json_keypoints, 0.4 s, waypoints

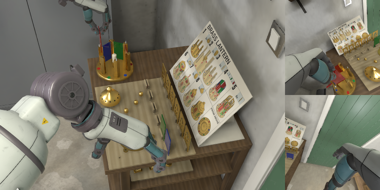R 491 -488 429, 0 -1 -100, 90 -44 0, 119, tips 21 -14 152, 30 130 154, 6 130 155. L 588 235 229, 4 -11 -99, -99 11 -5, 0, tips 22 -50 153, 30 -67 154, 7 -68 154. Base. Camera 382 -878 1109, 22 62 -75, 95 -32 2
{"right": {"points": [491.7, -487.1, 548.8, 429.0, -457.3, 428.7, 553.6, -518.8, 428.8], "thumb": [21.3, -13.6, 151.9], "index": [29.9, 129.6, 153.6], "middle": [5.8, 130.3, 154.5]}, "left": {"points": [583.5, 248.1, 347.7, 578.3, 235.7, 228.1, 598.2, 233.5, 229.1], "thumb": [21.6, -50.0, 152.9], "index": [29.6, -67.5, 154.1], "middle": [6.5, -67.6, 154.3]}, "base": [0.0, 0.0, 0.000]}

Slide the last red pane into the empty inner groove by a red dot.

{"right": {"points": [491.9, -486.9, 548.3, 429.2, -457.1, 428.3, 553.9, -518.6, 428.4], "thumb": [21.2, -13.5, 151.9], "middle": [5.7, 130.2, 154.5]}, "left": {"points": [584.8, 248.8, 335.9, 579.5, 236.4, 216.2, 599.4, 234.2, 217.2], "thumb": [23.6, -71.8, 144.0], "index": [28.8, -54.0, 148.8], "middle": [6.8, -60.0, 150.7]}, "base": [0.0, -0.1, 0.000]}
